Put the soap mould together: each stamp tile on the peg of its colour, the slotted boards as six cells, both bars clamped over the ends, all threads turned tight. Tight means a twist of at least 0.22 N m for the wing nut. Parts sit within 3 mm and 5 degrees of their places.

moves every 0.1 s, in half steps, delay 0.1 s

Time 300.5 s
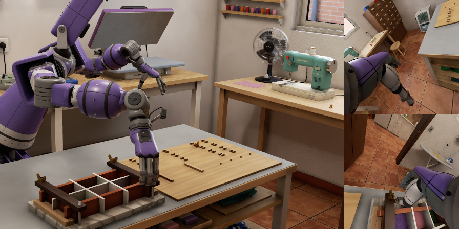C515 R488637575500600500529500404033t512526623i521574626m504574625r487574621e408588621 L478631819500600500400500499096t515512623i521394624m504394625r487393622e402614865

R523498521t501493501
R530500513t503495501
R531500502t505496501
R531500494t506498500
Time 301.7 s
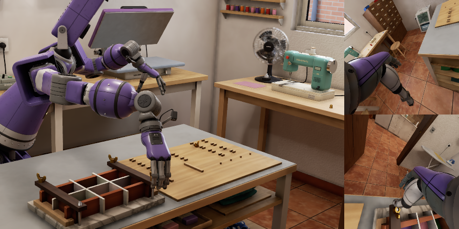C515 R495637571500600500530500405041t520518624i521574626m504574625r487574621e419586625 L478631819500600500400500499096t515512623i521394624m504394625r487393622e403614865

R467500499
R471500508t494504500
R472502517t493501500
R480502526t492498500
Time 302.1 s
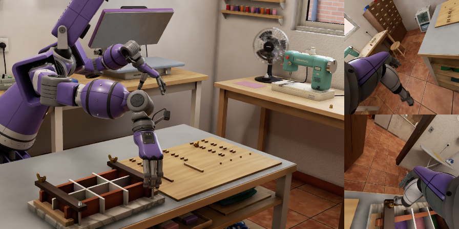C515 R490637571500600500530500404032t519527624i521574626m504574625r487574621e412587622 L478631819500600500400500499096t515512623i521394624m504394625r487393622e403614865

R491502531t494494501
R506502531t496493501
R515502527t498492501
R523502521t501493501
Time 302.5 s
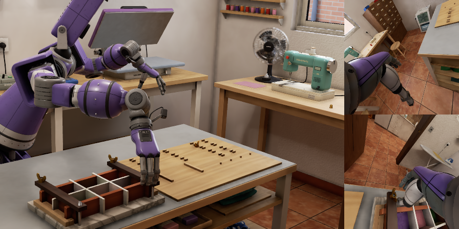C515 R489637577500600500530500404034t511525624i521574626m504574625r487574621e407588621 L478631819500600500400500499096t515512623i521394624m504394625r487393622e403614865

R527500514t503494501
R530500504t504495501e534486514
R531500494t505497500
R528498483t506499500
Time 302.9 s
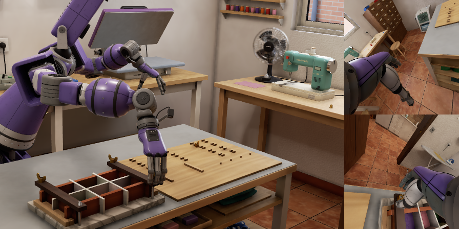C515 R494637579500600500530500405042t510517625i521574626m504574625r487574621e412587622 L478631819500600500400500499096t515512623i521394624m504394625r487393622e403614865

R519500476t506502500
R510500472t506504500
R500500469t505506500
R490500470t503507499
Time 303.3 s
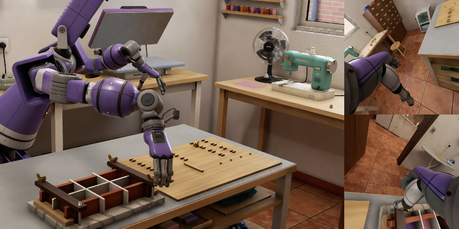C515 R497637574500600500530500405045t516514625i521574626m504574625r487574621e419586625 L478631819500600500400500499096t515512623i521394624m504394625r487393622e402614865

R480500474t501508499
R474502482t499508499
R469502491t497508499
R468500501
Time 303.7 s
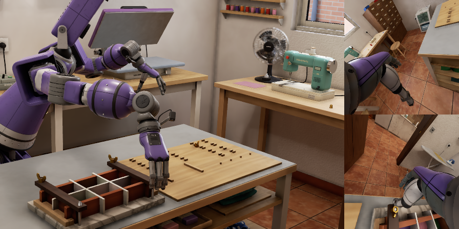C515 R494637570500600500530500405039t520520624i521574626m504574625r487574621e417586625 L478631819500600500400500499096t515512623i521394624m504394625r487393622e402614865

R468500510t494504500
R472502517t493501500
R479504523t492498500
R492504529t493495501
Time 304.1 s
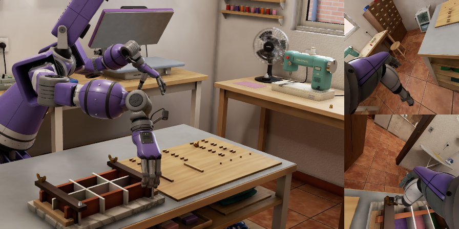C515 R489637572500600500529500404031t517528623i521574626m504574625r487574621e410587621 L478631819500600500400500499096t515512623i521394624m504394625r487393622e403614865

R503502532t495493501
R515500529t498492501
R523500521t500492501
R528500512t503493501
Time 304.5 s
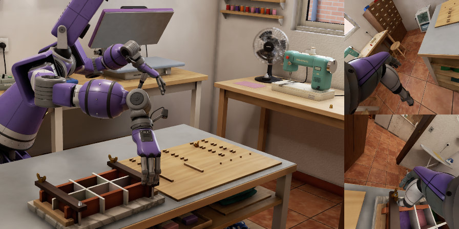C515 R489637578500600500530500404036t510523624i521574626m504574625r487574621e408588621 L478631819500600500400500499096t515512623i521394624m504394625r487393622e403614865

R528498504t504495501
R519480499t506497500
R511464499t507499500
R504468499t507501500
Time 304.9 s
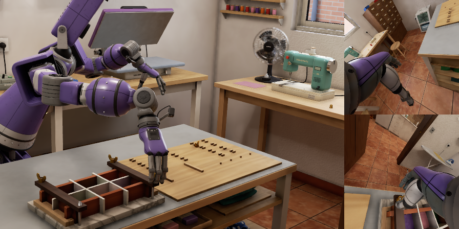C515 R494635579500600500530500405044t511515625i521574626m504574625r487574621e413587623 L478631819500600500400500499096t515512623i521394624m504394625r487393622e403614865

Rt505504500
Rt500503500
Rt499503500
Rt498502500
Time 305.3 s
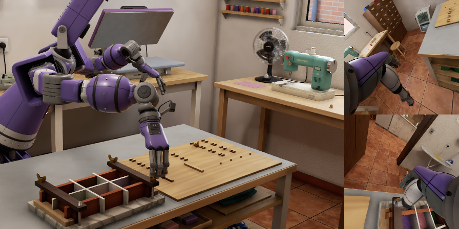C515 R494632579500600500530500405040t516519625i521574626m504574625r487574621e413586623 L478631819500600500400500499096t515512623i521394624m504394625r487393622e402614865

hold
R498500499
hold
R498500499
hold
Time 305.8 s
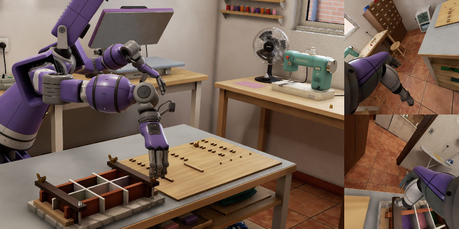C515 R494632578500600500530500405039t515520625i521574626m504574625r487574621e413586623 L478631819500600500400500499096t515512623i521394624m504394625r487393622e403614865

hold
hold
R500490500500498500500t500506500i500494500m500494500r500495500e498492501
R499480502500494500500t500511500m500489500r500490500e496490499
R500480506500478500500t500505500i500493500m500493500r500495500e481496495
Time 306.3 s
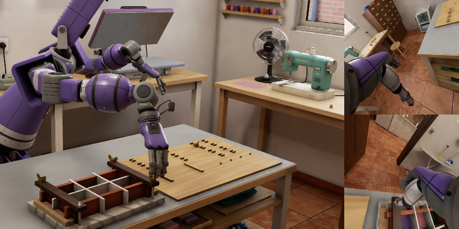C515 R494631578500600500531500405033t515523625i521571626m504571625r487571621e413585623 L478631819500600500400500499096t515512623i521394624m504394625r487393622e403614865

R497492510500460500500t500505500i500494500m500495500r500495500e464506488
R495502509500448500500t500502499i500497499m500499500r500497500
R495506511500444500500t500508498i500495498m501498499
R494506513500442500500t500500499i500498500m501500500
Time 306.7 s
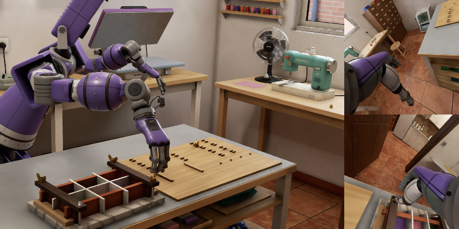C515 R493630580500600499557500418019t515530624i521564625m504564625r487564622e407586621 L478631819500600500400500499096t515512623i521394624m504394625r487393622e403614865

R496506513502442501500t500502500i500497500m500499500
R495506511502444501500t501505499i500496500m500498500
R495506511501450498500t501509498i500495498m500497499
R496504507501462498500t500498501i500502500m500501500
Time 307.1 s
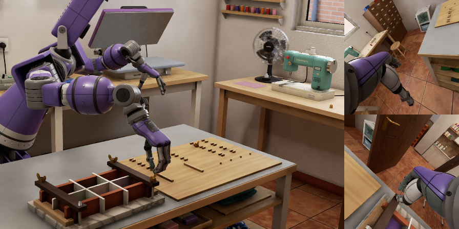C515 R492631583500600500585500447011t516535623i521559625m504562625r487563621e401589619 L478631819500600500400500499096t515512623i521394624m504394625r487393622e403614865

R498502506500474500500i500504501m500501501
R499502504500486500500m500501501
hold
hold
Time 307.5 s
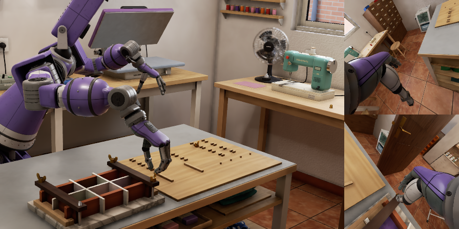C515 R492631584500600500592500461016t515532624i521562625m504563626r487563621e400590619 L478631819500600500400500499096t515512623i521394624m504394625r487393622e403614865

hold
R500512500501500502500
R500526500501498502500
R500530500
R501526498
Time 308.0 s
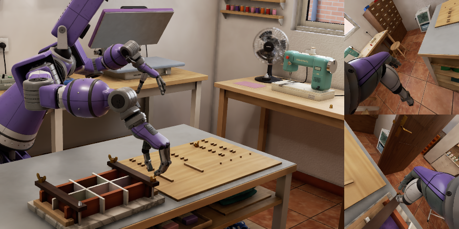C515 R492634584499600500592501462016t515531624i521562625m504563626r487563621e400590619 L478631819500600500400500499096t515512623i521394624m504394625r487393622e403614865

R500516500
hold
hold
hold
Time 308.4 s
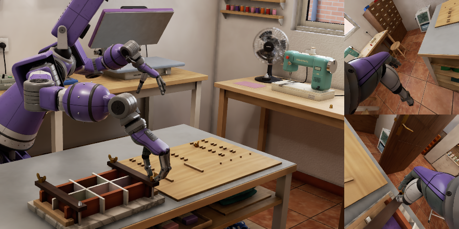C515 R492637584499600500593501462016t515531624i521562625m504563626r487563621e400591619 L478631819500600500400500499096t515512623i521394624m504394625r487393622e403614865

R500500500501504498500t500505500i500495500m500495500r500495500
R501500498501510498500
R503500497498524499500t500505500i500495500m500495500r500495500
R505500497499540502500t500504499i500499499m500499499r500495500
R503500497500548500500t501509497i500496498m500497498r500497500
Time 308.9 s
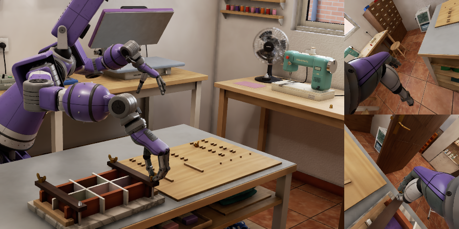C515 R492637584500600500589500455008t515536624i521558625m504560626r487558622e400591619 L478631819500600500400500499096t515512623i521394624m504394625r487393622e403614865

R504500495500550500500t501504498i500500499m500499498r500499500
R504500495500548500500t501505498i500499499m500497498r500498499e521488506
R505500495500548500500t500505498i500499500m500496498r500497499
R504500495498546499500t501509497i500497499
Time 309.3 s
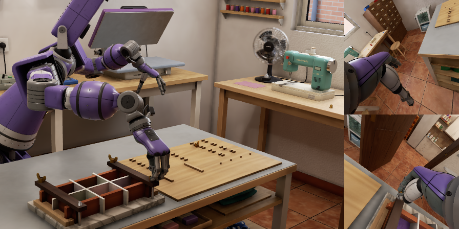C515 R493638583500600501569500427006t516537623i521556624m504560625r487557622e403589619 L478631819500600500400500499096t515512623i521394624m504394625r487393622e402614865

R503500497498544499500t501511496i500497499
R501498496500542500500t501511496i500497499m500495499r501498499
R502498494500540500500t501511496i500497499r501497499e534486512 Le502500501
R502498494500540500500t501513496i500496499m500494498
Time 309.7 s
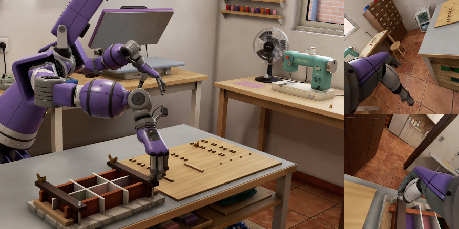C515 R494638582500600500543500410003t516539623i521554623m504560625r487556622e408588621 L478631819500600500400500499096t515512623i521394624m504394625r487393622e402613865

R502498494500542500500t501515494i499495498
R502500494500542500500t501516494i499495498m500493497
R499500496499542502500t501515495
R499498496499542502500t501513495i500497499m500494498
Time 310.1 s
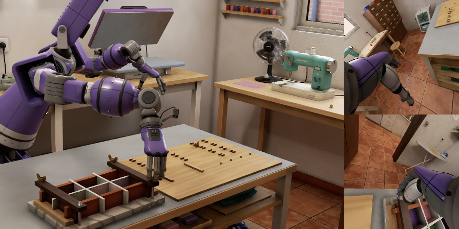C515 R494638581501600500515500401002t515538623i520553623m504559625r488555622e416586624 L478631819500600500400500499096t515512623i521394624m504394625r487393622e402613865

R499500496500540500500
R497500495500540500500t502512496i500498500m500495498
R497500495500540500500t502511496i500499500
R499500498499526502500t502511497i500501500
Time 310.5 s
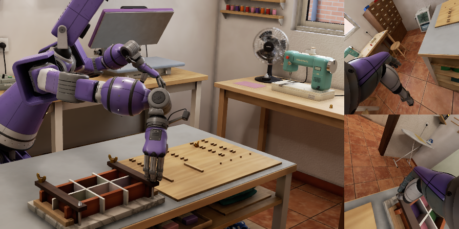C515 R494637580501600500486500401003t515537624i520552623m504559626r488556622e425585629 L478631819500600500400500499096t515512623i521394624m504394625r487393622e402613865

Rt502510497m501495498
R498500499500502500500t502510497m501496499r500496498
hold
R498500499500500500500t502507498m500497499r500497499
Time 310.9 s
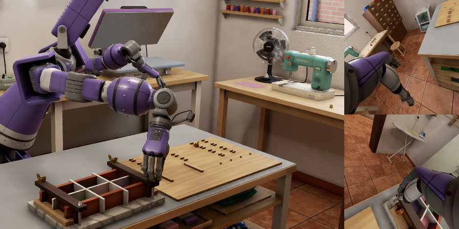C515 R494637580500600500475500403005t514536624i520553623m504559626r487557622e429586631 L478631819500600500400500499096t515512623i521394624m504394625r487393622e402613865

R498500499500492500500t501502499m500499499r500499500
R499500502500482500500t500499500m500501500r501500500
R499500502500474500500t500499500i500501500r500501500e469492483
R499498504500472500500t500498500i500503500m500502500r500503500
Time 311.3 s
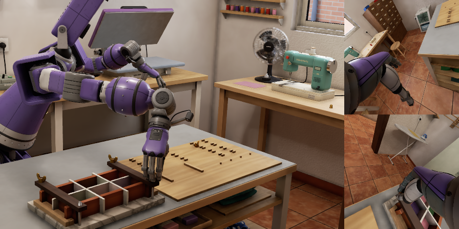C515 R494637580500600500480500402006t515535624i520553623m505560626r487557622e427586630 L478631819500600500400500499096t515512623i521394624m504394625r487393622e402613865

R501490504500476500500t500497500i500504500m500503500r500503500
R501480502500482500500t500494500i500508501m500506500r500508500
R502474501500490500500t500493500i500509502m500506500r500509500
R498476499i500508501r500507499
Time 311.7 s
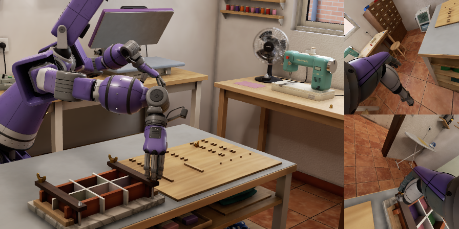C515 R494635581500600500497500400013t515532624i520557623m505563626r488562622e421584627 L478631819500600500400500499096t515512623i521394624m504394625r487393622e402613865

R500484500i500506501
hold
Rm499500499
Rr500499500
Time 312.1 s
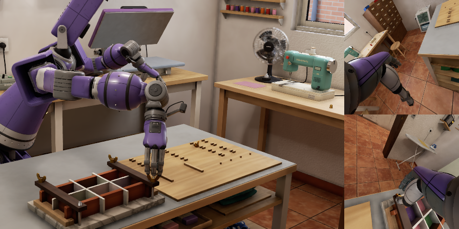C515 R494632580500600500499500400025t515527624i520567625m505568626r487568621e421583627 L478631819500600500400500499096t515512623i521394624m504394625r487393622e402613865

Rt500503500i501498500m500496499r500498500
R499504502495500495500t501503500i500499500m500499500r500495500
R499510504490500491500t501511497i500495498m500497499
R497516503489500489500t500502500i500497500m500498500
R498518501492500492500t501506499i500496500
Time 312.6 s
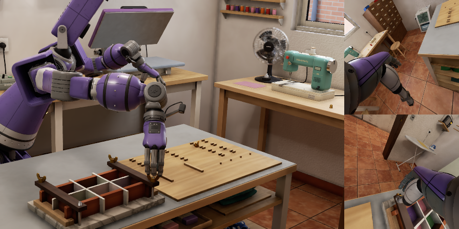C515 R494633581503600497499497400019t515531624i521565625m504565625r487564621e419584625 L478631819500600500400500499096t515512623i521394624m504394625r487393622e402613865

R500520500495500495500t500496502i500502501m500500501
R502518501t500499500i500501500
R500512500t500507498i500496499m500497499
Rt500498500i500499500m500499500
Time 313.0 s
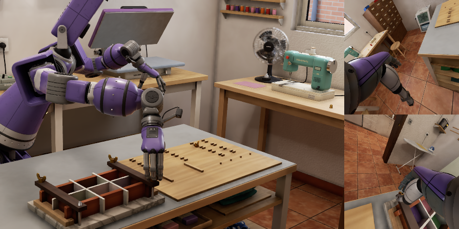C515 R494637581508599492499492400016t515532624i521564625m504564625r488563621e416586624 L478631819500600500400500499096t515512623i521394624m504394625r487393622e402613865

hold
Ri500502501
Rt500500501i500499501m500498500r500498500
R500500500500504500500t500503500i500496500m500495500r500496500
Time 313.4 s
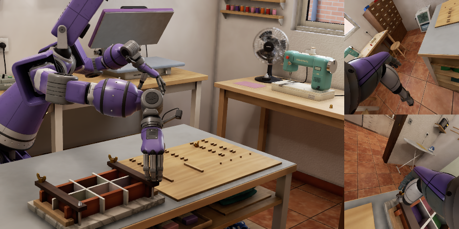C515 R494637581508599492499492400016t515531624i521562625m504563625r488563621e416586624 L478631819500600500400500499096t515512623i521394624m504394625r487393622e402613865

R500500500500510500500t500504500i500495500r500496500
R501500498502524499500t500504500i500495500m500496500r500496500
R499500496502540499500t500503500m500501500r500497500
R499500496503548497500t500501499i500499499m500499499r500494500
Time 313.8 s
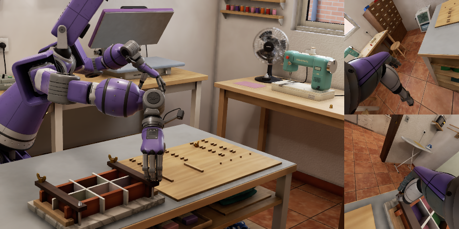C515 R494637580507599492490493401009t515535624i521558626m504559626r488559621e418586625 L478631819500600500400500499096t515512623i521394624m504394625r487393622e402613865

R499500496503548497500t500505498i500497499m500497499e557496535
R497500495503548497500t501507498i500497499r500498499 Le502508499
R497500495503548497500t502513496i500496498m500496499r501496498
R497502497503546497500t504517494i500495497r501494498
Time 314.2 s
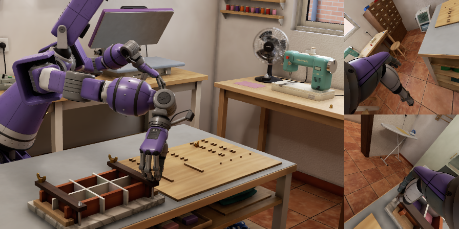C515 R494637579507599492458496409009t513533624i521554625m504559626r487559623e430585632 L478631819500600500400500499096t515512623i521394624m504394625r487393622e402614865

R497500497503540497500t505518494r501495498
R496500499501526498500t506519494i500497499m500495498
R498502499500512500500t506519494i500497500m500494498r500494497
hold
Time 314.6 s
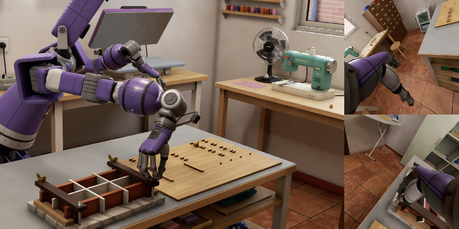C515 R493637579507599493436499423006t513534624i521549622m504559626r488561623e441589642 L478631819500600500400500499096t515512623i521394624m504394625r487393622e403614865

Rt506518494i500499500r500494498
R498500499t505514496m501495498r500496498
R498500499500494500500t502506498m500498499r500498499
R500500500498486501500t500499500i500501500m500501500r500501500
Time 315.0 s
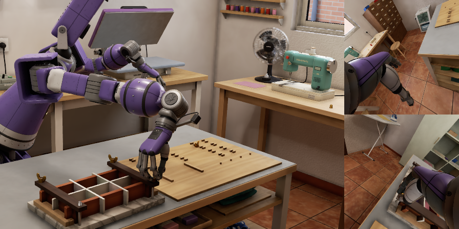C515 R493637579507599493435499424005t513534624i521548622m504559626r488561622e443589644 L478631819500600500400500499096t515512623i521394624m504394625r487393622e403614865

R499500502498478501500
R501500502498472501500t500499500i500502500m500502500r500502500
R501492502500474500500t500498500i500503500m500503500r500503500
R501482502500482500500t500496500i500506501m500505500r500505500e474480482 Le500500500
